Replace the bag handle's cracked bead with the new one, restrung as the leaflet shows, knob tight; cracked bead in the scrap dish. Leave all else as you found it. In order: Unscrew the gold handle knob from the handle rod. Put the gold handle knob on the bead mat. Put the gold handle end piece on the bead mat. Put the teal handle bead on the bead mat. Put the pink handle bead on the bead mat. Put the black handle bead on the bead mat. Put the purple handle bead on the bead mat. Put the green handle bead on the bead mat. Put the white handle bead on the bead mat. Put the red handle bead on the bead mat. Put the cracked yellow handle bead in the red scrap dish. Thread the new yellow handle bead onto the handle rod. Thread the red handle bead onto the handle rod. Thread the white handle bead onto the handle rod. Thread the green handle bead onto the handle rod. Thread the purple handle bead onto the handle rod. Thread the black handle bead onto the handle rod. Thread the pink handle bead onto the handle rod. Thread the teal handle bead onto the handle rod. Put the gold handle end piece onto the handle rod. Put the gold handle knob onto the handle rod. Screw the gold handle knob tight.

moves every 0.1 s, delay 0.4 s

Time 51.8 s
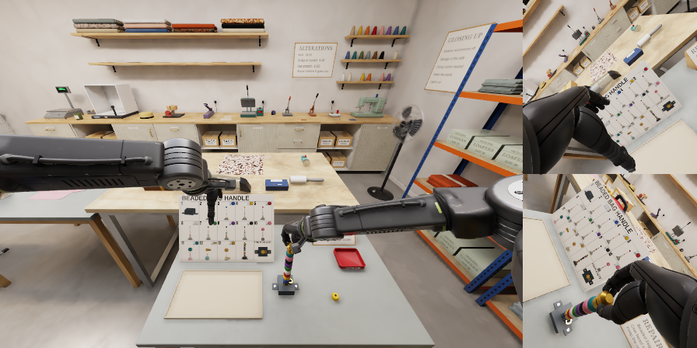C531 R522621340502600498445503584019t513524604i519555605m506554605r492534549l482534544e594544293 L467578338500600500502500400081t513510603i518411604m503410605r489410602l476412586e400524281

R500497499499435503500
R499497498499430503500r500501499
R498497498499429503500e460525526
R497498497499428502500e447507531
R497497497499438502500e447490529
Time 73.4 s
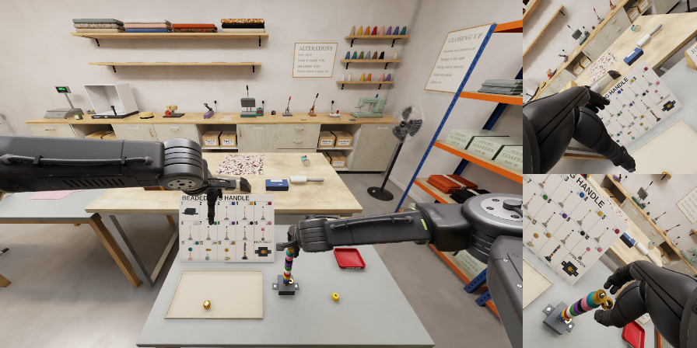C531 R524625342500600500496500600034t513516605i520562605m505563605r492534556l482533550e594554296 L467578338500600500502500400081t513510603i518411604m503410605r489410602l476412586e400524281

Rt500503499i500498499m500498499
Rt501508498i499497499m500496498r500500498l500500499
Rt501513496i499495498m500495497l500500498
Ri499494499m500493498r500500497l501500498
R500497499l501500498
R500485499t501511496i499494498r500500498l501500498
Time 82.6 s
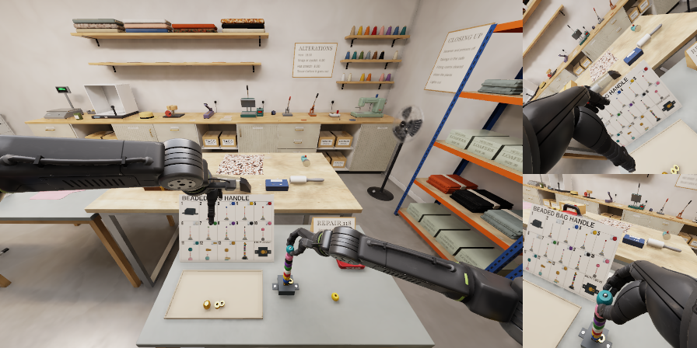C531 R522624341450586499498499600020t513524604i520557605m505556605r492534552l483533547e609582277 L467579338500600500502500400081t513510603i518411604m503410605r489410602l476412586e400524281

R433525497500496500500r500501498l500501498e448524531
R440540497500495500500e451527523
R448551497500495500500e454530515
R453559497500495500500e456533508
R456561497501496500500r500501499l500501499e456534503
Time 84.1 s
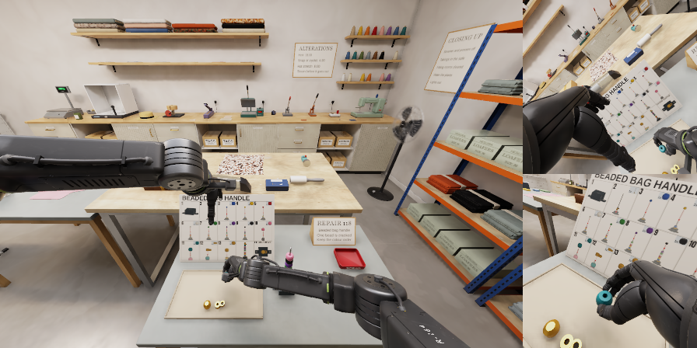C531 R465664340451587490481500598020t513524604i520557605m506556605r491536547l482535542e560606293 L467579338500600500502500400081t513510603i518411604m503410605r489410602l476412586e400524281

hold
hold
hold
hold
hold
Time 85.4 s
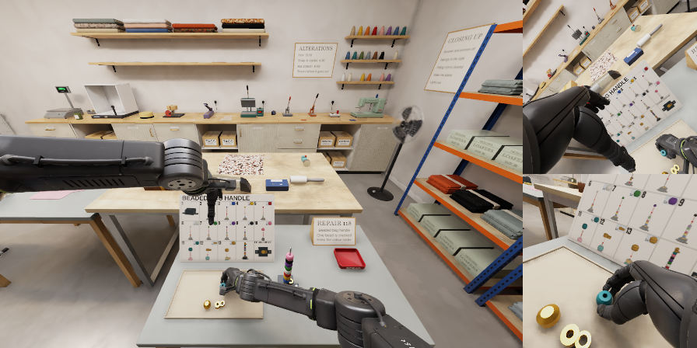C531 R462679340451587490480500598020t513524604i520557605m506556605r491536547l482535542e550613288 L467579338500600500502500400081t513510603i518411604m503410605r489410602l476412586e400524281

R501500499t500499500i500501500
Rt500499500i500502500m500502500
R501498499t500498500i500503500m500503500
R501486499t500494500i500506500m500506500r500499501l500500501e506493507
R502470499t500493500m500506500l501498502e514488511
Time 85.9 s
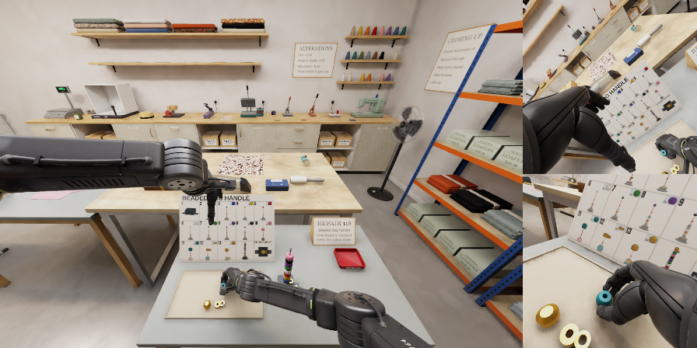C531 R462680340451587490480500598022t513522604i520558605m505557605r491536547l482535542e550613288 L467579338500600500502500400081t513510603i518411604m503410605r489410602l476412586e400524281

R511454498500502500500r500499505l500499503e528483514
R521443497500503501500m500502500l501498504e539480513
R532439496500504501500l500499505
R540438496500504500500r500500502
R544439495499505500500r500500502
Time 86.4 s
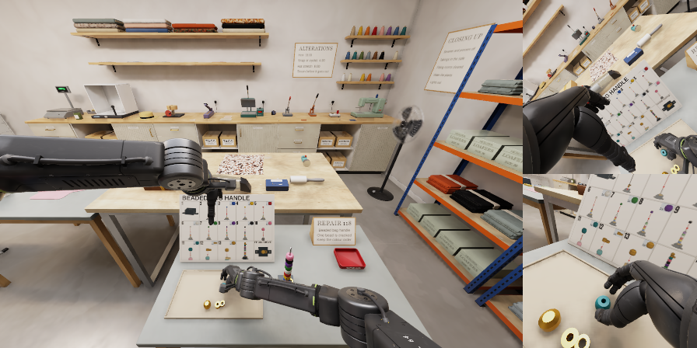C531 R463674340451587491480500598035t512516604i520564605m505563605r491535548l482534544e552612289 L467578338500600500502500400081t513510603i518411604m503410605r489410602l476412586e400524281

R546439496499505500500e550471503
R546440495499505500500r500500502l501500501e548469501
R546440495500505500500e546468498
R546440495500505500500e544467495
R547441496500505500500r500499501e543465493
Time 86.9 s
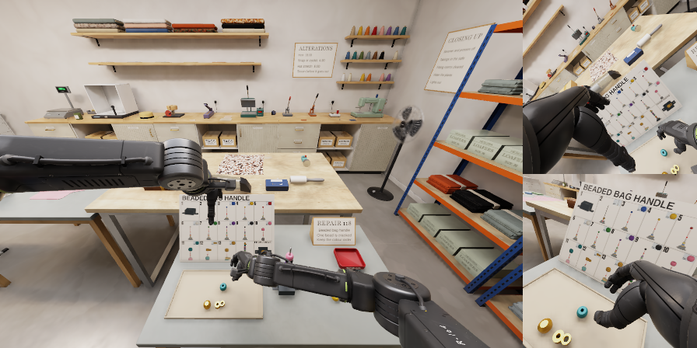C531 R478648339450587494488499599037t512514604i520564605m505564605r491534553l482532549e574601292 L467578338500600500502500400081t513510603i518411604m503410605r489410602l476412586e400524281

R552446498499505500500
R557454501499504500500
R564468505499503500500
R566482508
R558500509
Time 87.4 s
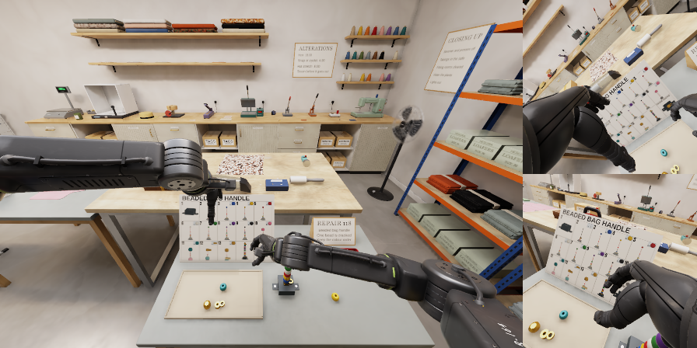C531 R496625337450586498495499600037t512514604i520564605m505564605r491534555l482532550e592588290 L467579338500600500502500400081t513510603i518411604m503410605r489410602l476412586e400524281

R544516507
R526530504500499500500
R512538502e503509492
R504539500
R501536499500499500500
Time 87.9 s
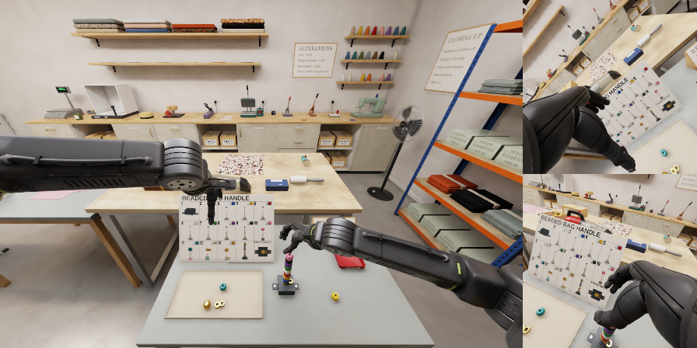C531 R518618340450586499498500600037t512514604i520564605m505564605r491534555l482532550e606580281 L467578338500600500502500400081t513510603i518411604m503410605r489410602l476412586e400524281

R500525498
R500514498
hold
hold
hold
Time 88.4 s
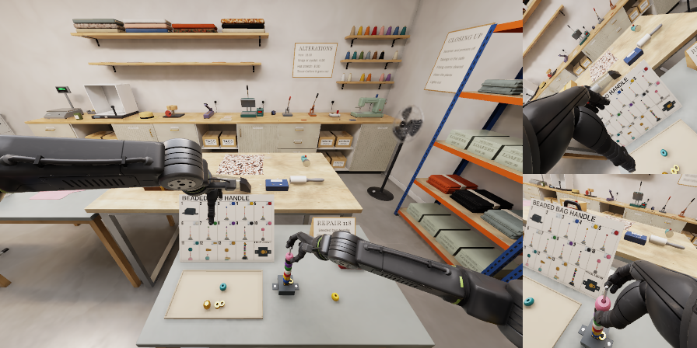C531 R523633341449586498496500600037t512514604i520564605m505564605r491534555l482532550e608585276 L467579338500600500502500400081t513510603i518411604m503410605r489410602l476412586e400524281

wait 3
R499499499
hold
hold
R499499500501501499500t500505500i500495500m500494500
Rt500511500i500489500m500489500
Rt500509500i500491500m500491500
R499499499500501500500t500505499i500498500m500498499r500500499
Rt501509498i499498499m500497498r500500498l500501498
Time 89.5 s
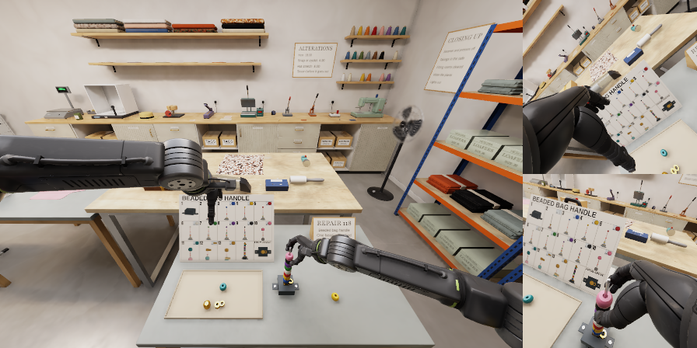C531 R523635341450586498496500600037t512514604i520564605m505564605r491534555l482532550e608585276 L467579338500600500502500400081t513510603i518411604m503410605r489410602l476412586e400524281

R499497499t501515496i499495498m499495497r500500497l501500498
R499485499t501513497i499493498m499494498l501500498
R499469499t501513496i499492498m500493498r500500498l501500498
R497451498r500500498l500500498
R490442498m500493498r500500498l500500498
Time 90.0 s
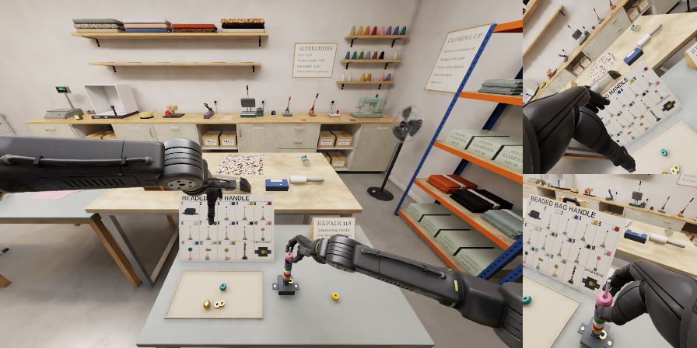C531 R523634341450587499497500600021t513523604i520557605m505556605r491534554l482533549e608586276 L467579338500600500502500400081t513510603i518411604m503410605r489410602l476412586e400524281

R470453497500498500500r500500498l500500498e486486523
R449473497500497500500e469499534
R435497497500496500500r500501498l500501498e456511539
R431515497500496500500
R437533497500495500500
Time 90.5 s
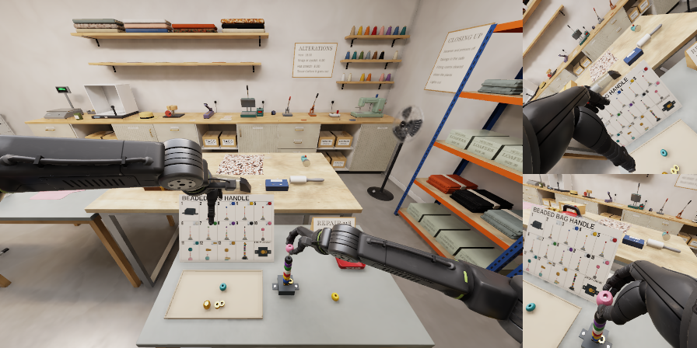C531 R522622341450587499498500600020t512524604i520557605m505556605r492533551l482533546e609581278 L467579338500600500502500400081t513510603i518411604m503410605r489410602l476412586e400524281

R447547497500495500500r500501499l500501499
R456558497501495500500
R462564497501495500500e463534503
R465568497501495500500e464534499
R466569497501495500500r500501499l500501500e462533497
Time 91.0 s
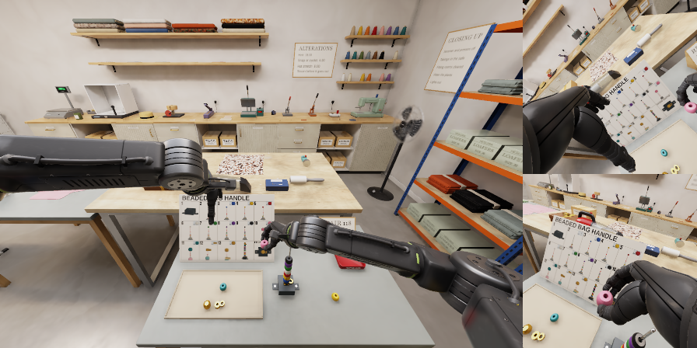C531 R499620341450587496493500600020t513524604i520557605m505556605r492534549l482534544e594585291 L467578338500600500502500400081t513510603i518411604m503410605r489410602l476412586e400524281

R467569497501495500500e460533495
R468568498501496500500e458531493
R473568498501496500500e459529491
R479566498e461527489
R488559497
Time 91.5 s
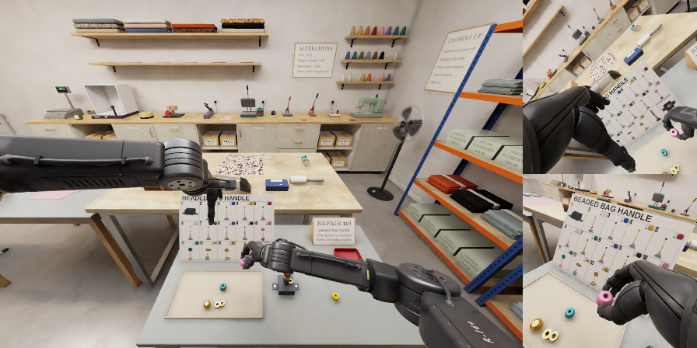C531 R481648340451587492485500599020t513524604i520557605m505556605r492536548l482535543e575601292 L467579338500600500502500400081t513510603i518411604m503410605r489410602l476412586e400524281

R495548497
R500532498
R502517498500500500500
hold
hold
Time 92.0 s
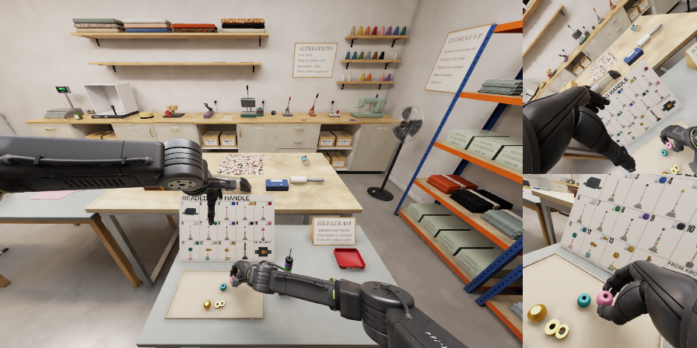C531 R472671340451587490480500598020t513524604i520557605m505556605r492536547l481535543e562609290 L467579338500600500502500400081t513510603i518411604m503410605r489410602l476412586e400524281

hold
hold
hold
hold
hold
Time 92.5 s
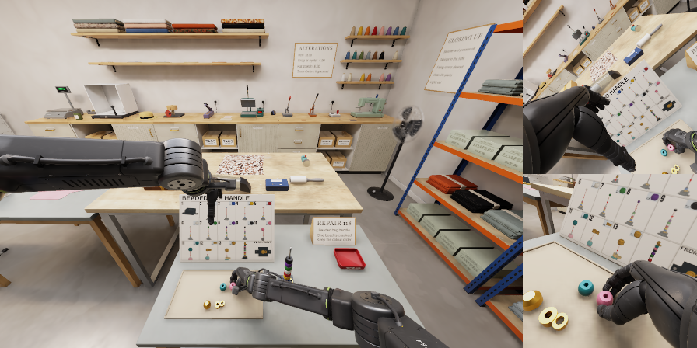C531 R472679340451587490480500598020t513524604i520557605m505556605r492536547l481535543e559613287 L467578338500600500502500400081t513510603i518411604m503410605r489410602l476412586e400524281

hold
R501500499t500506499i499496499m500497499
Rt499500500i500499500m500499500
Rt500499500i500501500m500501500
R501500499t500499500i500502500m500502500
Rt500499500i500503500m500503500
R501498499t500498500i500503500m500503500
R501486499t500494500i500506500m500506500r500500501l500498502
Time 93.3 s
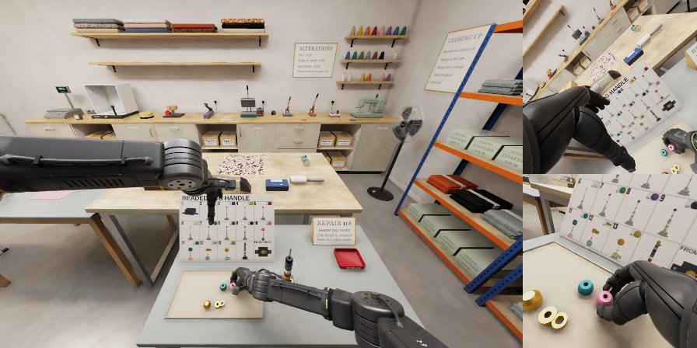C531 R472680340451587490480500598022t512522604i520557605m505556605r492536547l481535543e559613287 L467578338500600500502500400081t513510603i518411604m503410605r489410602l476412586e400524281

R502472498t500494500i500504500r500498505l500499502
R511456495500502500500i500503500m500504500r500499504l501498504
R523448490500503500500t501497500l501500503e540483505
R535446484500505501500r500500502l500500502e550481500
R544447481500505501500l500500501
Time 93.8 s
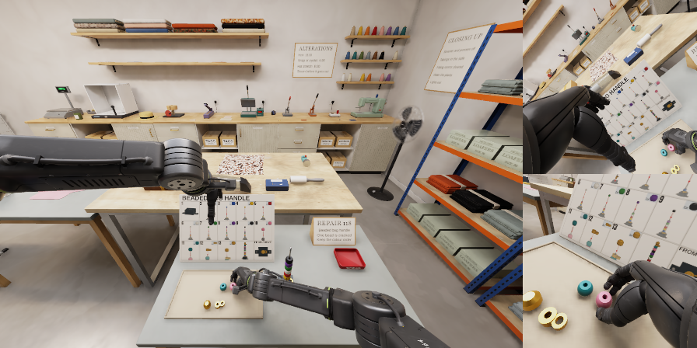C531 R472676340451587490480500598034t512517604i520564605m505563605r492535549l481534544e561612288 L467578338500600500502500400081t513510603i518411604m503410605r489410602l476412586e400524281

R549450478500506501500r500500502l500500501
R551451477500506500500r500500502l500500501
R551452477499506500500l500500501
R551452478499507500500l500500501
R555457480499506500500r500500501e551469479
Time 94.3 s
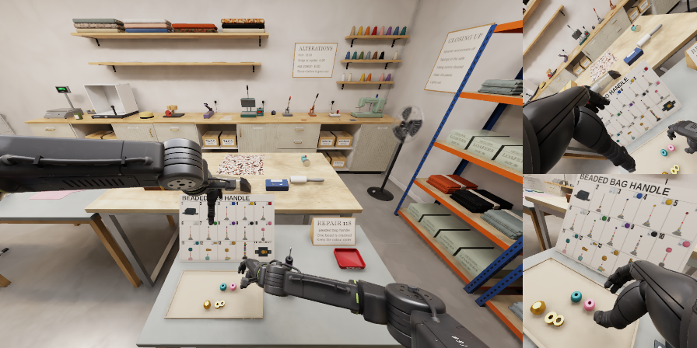C531 R483658335450587494486499599038t513514604i520564605m505564605r492534553l482533548e575607288 L467579338500600500502500400081t513510603i518411604m503410605r489410602l476412586e400524281

R559463484500505500500e552465474
R565474490r500499501l501499501
R567484497499502500500
R563494512499501500500
R552500527
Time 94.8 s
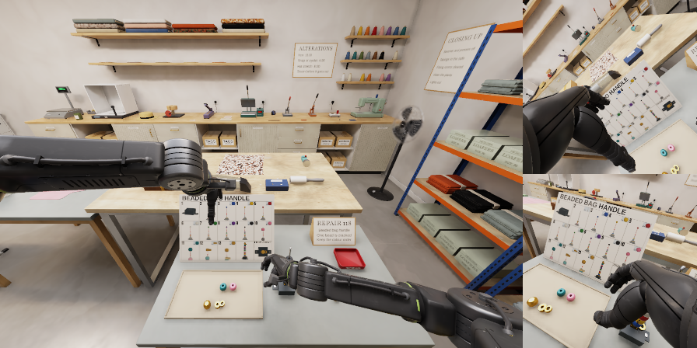C531 R504639327450587498495499600038t513514604i520564605m505564605r492534555l482533549e597598281 L467579338500600500502500400081t513510603i518411604m503410605r489410602l476412586e400524281

R529506539
R506509543500499500500
R487512532
R478513518e480511522
R481510506501499500500
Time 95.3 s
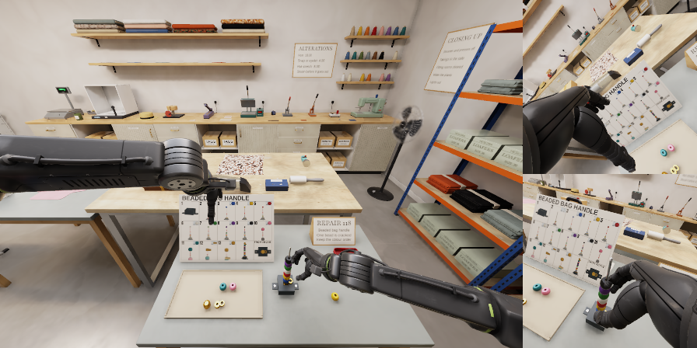C531 R528635331450587499497500600038t513514604i520564605m505564605r492533556l482532550e613584269 L467578339500600500502500400081t513510603i518411604m503410605r489410602l476412586e400524282

hold
R495501499
hold
hold
hold
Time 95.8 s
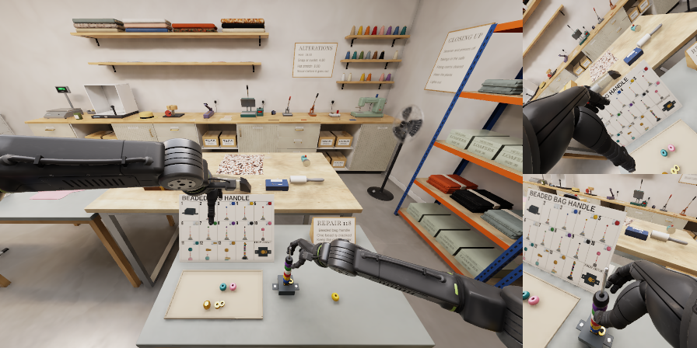C531 R524639341450586498496500600038t513514604i520564605m505564605r492533556l482532550e608587276 L467578338500600500502500400081t513510603i518411604m503410605r489410602l476412586e400524281

hold
hold
R499500498
hold
hold
hold
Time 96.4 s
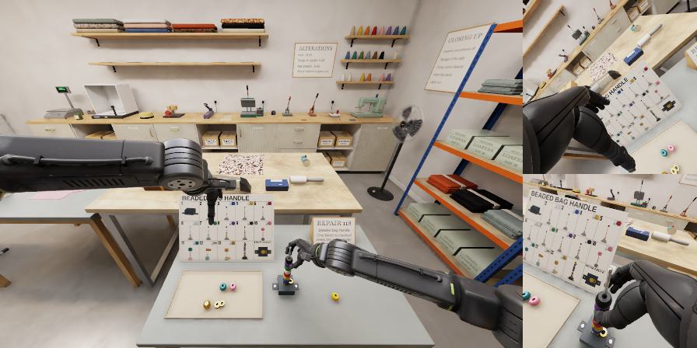C531 R523639341450586498496500600038t513514604i520564605m505564605r492533556l482532550e607587276 L467578338500600500502500400081t513510603i518411604m503410605r489410602l476412586e400524281

R499499499500501499500t500505500i500495500m500494500
R499499499500502499500t500511500i500489500m500489500
Rt500511500i500489500m500489500
Rt500504500i500499500m500499500
Rt500508498i499498499m500498498r500500498l500501499
R499497499t501514496i499495498m500495497l500500498
R499486499i499493498r500500497
R500471499t501513497i499491498m500492498l501500498
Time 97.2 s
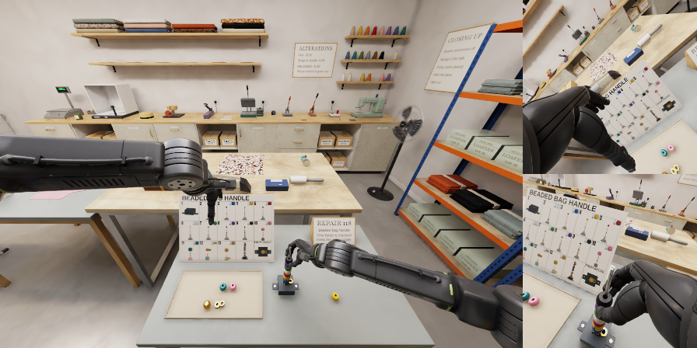C531 R523639341450587499497500600022t513521605i520556606m505556606r492533556l482532550e607587276 L467578338500600500502500400081t513510603i518411604m503410605r489410602l476412586e400524281

R500453499r500500498l501500498
R498441498r500500498
R486442494t501513496i499493498r500500498l500500498
R471452489499498500500e490486519
R453471484499497500500r500500498l500500498e478498527
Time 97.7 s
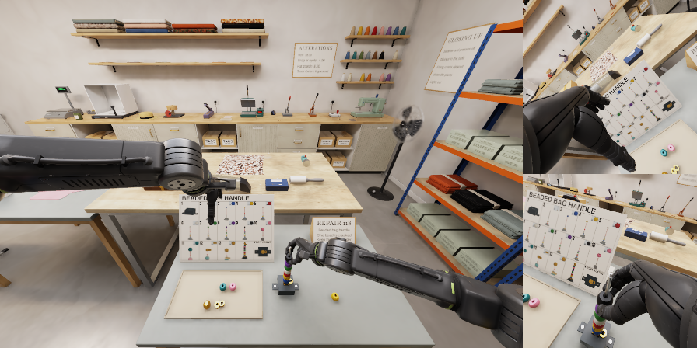C531 R523634341450587499498500600020t513523604i520556605m505556605r492533553l483533547e608585277 L467578338500600500502500400081t513510603i518411604m503410605r489410602l476412586e400524281

R442490481500496500500e467508531
R438510480500496500500e460519530
R439525480500496501500r500501499l500501499e458526525
R447540482500496501500
R456551484500495501500
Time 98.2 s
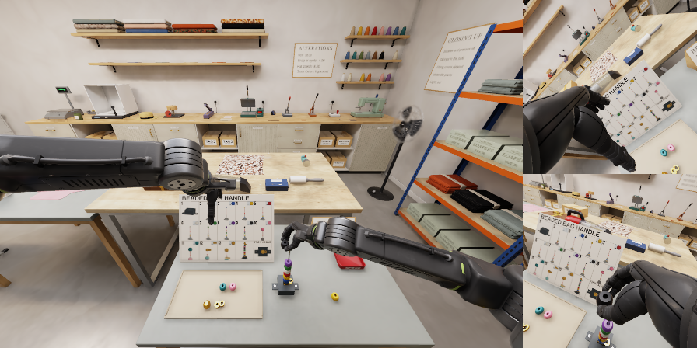C531 R515616339450587498496500600020t513523604i520556605m505555605r492533550l482533545e606580282 L467578339500600500502500400081t513510603i518411604m503410605r489410602l476412586e400524281

R463558487500495500500r499501499l500501499
R467563488501495500500
R468564488501495500500e468536495
R468565488501495500500e467534493
R469565489500496500500r500501499e466532492
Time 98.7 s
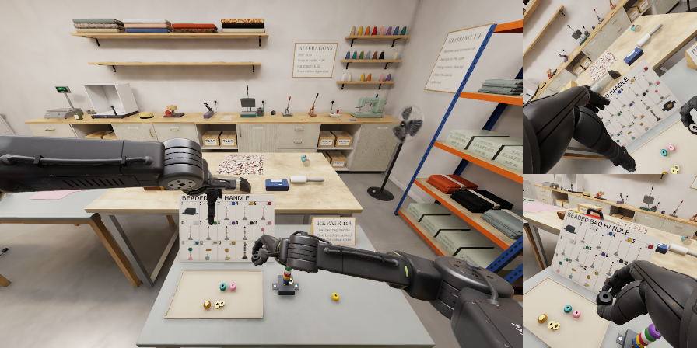C531 R493626332450587495491500600020t513523604i520556605m505555605r492534549l482534544e591590291 L467578338500600500502500400081t513510603i518411604m503410605r489410602l476412586e400524281

R470565489500496500500e465532490
R475564490e467530488
R482562492501498500500e470527486
R490555495
R497545497501499500500
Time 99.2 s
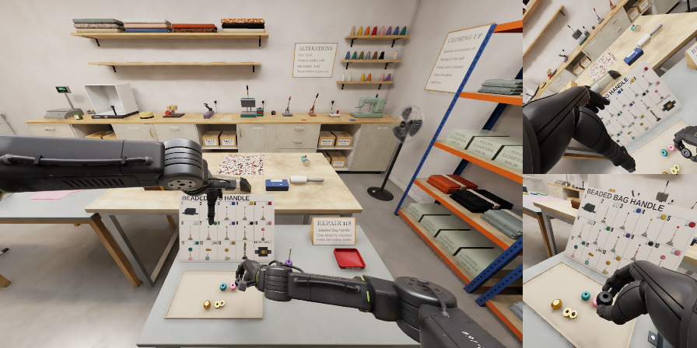C531 R479652328451587492484500599020t513523604i520556605m505555605r491535547l482535543e577604289 L467578338500600500502500400081t513510603i518411604m503410605r489410602l476412586e400524281

R500530498
hold
hold
hold
hold
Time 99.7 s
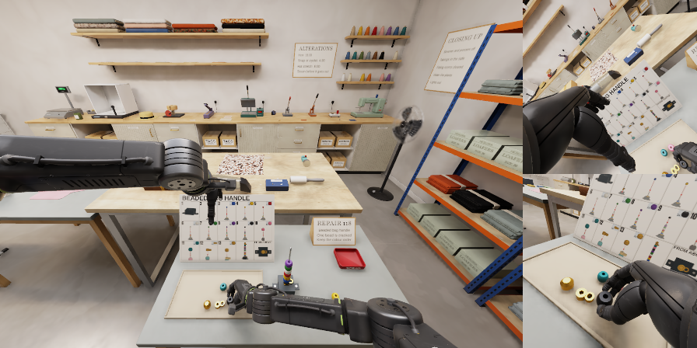C531 R472675325451587490480500598020t513523604i520556605m505555605r491536547l482535543e566614284 L467579338500600500502500400081t513510603i518411604m503410605r489410602l476412586e400524281

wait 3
R502499500
hold
hold
Rt502514496r500501500
hold
